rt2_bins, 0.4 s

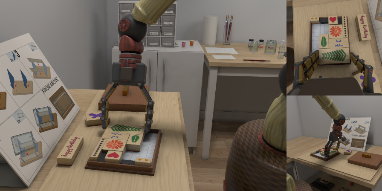R 509 63 840, 2 38 -93, 100 -4 0, 106. Camera 388 786 1216, 9 -93 -36, -99 -11 1

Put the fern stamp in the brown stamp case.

0 128 128 128 128 128 128 20
